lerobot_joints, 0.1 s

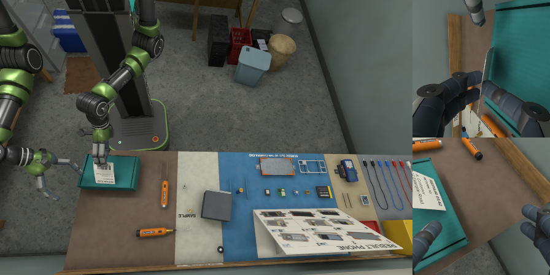R joints 7 13 79 46 -100 10, 613 -132 154, 57 48 -67, 79 -55 28, 95, tips 0 -57 145, 12 56 147, -12 55 147. L joints -34 0 97 -7 -83 24, 543 -16 150, 81 -13 -57, -56 10 -82, 0, tips 0 7 145, 12 -6 146, -12 -7 146. Torso joints 785. Base. Camera 819 251 958, -38 17 -91, 15 98 12
{"right_j1.pos": 7.1, "right_j2.pos": 12.8, "right_j3.pos": 79.0, "right_j4.pos": 46.0, "right_j5.pos": -100.5, "right_j6.pos": 9.6, "right_grip.pos": 75, "right_thumb_x.pos": 0.0, "right_thumb_y.pos": -56.5, "right_thumb_z.pos": 145.2, "right_index_x.pos": 11.5, "right_index_y.pos": 55.7, "right_index_z.pos": 146.8, "right_middle_x.pos": -11.5, "right_middle_y.pos": 54.9, "right_middle_z.pos": 146.5, "left_j1.pos": -33.8, "left_j2.pos": 0.3, "left_j3.pos": 96.8, "left_j4.pos": -6.6, "left_j5.pos": -83.4, "left_j6.pos": 24.0, "left_grip.pos": 0, "left_thumb_x.pos": 0.0, "left_thumb_y.pos": 7.3, "left_thumb_z.pos": 144.6, "left_index_x.pos": 11.5, "left_index_y.pos": -5.9, "left_index_z.pos": 146.3, "left_middle_x.pos": -11.5, "left_middle_y.pos": -6.7, "left_middle_z.pos": 146.2, "t1.pos": 785.3, "forward.pos": 0.0, "left.pos": 0.0, "turn_left.pos": 0.0}

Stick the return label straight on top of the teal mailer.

{"right_j1.pos": 3.7, "right_j2.pos": 14.0, "right_j3.pos": 74.9, "right_j4.pos": 46.0, "right_j5.pos": -96.0, "right_j6.pos": 9.9, "right_grip.pos": 75, "right_thumb_x.pos": 0.0, "right_thumb_y.pos": -56.6, "right_thumb_z.pos": 145.2, "right_index_x.pos": 11.5, "right_index_y.pos": 55.3, "right_index_z.pos": 146.9, "right_middle_x.pos": -11.5, "right_middle_y.pos": 55.3, "right_middle_z.pos": 146.5, "left_j1.pos": -34.5, "left_j2.pos": -1.1, "left_j3.pos": 95.0, "left_j4.pos": -6.8, "left_j5.pos": -80.4, "left_j6.pos": 25.0, "left_grip.pos": 0, "left_thumb_x.pos": 0.0, "left_thumb_y.pos": 3.1, "left_thumb_z.pos": 143.1, "left_index_x.pos": 11.5, "left_index_y.pos": -0.6, "left_index_z.pos": 144.0, "left_middle_x.pos": -11.5, "left_middle_y.pos": -1.8, "left_middle_z.pos": 144.2, "t1.pos": 785.3, "forward.pos": 0.0, "left.pos": 0.1, "turn_left.pos": 0.0}
